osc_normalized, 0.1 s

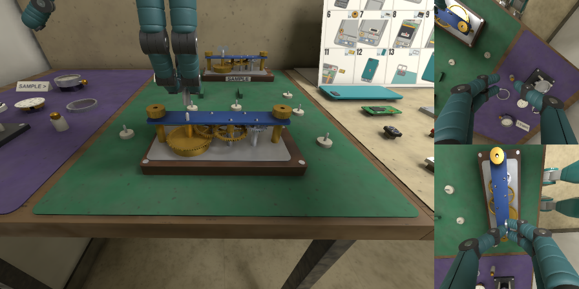R 384 36 108, 0 0 -100, -100 1 0, 0, tips 0 -8 145, 12 7 146, -12 7 146. L 424 223 163, 0 0 -100, -51 86 0, 23, tips 0 20 145, 12 -19 146, -12 -19 146. Base. Head 0 37. Camera 188 0 166, 80 0 -60, 0 -100 0

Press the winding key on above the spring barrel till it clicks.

[-0.005, 0.001, -0.008, 0.000, 0.000, 0.000, 1.00, 0.000, 0.000, 0.000, 0.000, 0.000, 0.000, 0.000, 0.000, 0.000, 0.000, 0.000, 0.000, 0.000, 0.000, 0.000, 0.64, 0.000, 0.000, 0.000, 0.000, 0.000, 0.000, 0.000, 0.000, 0.000, 0.000, 0.000, 0.000, 0.000, 0.000]
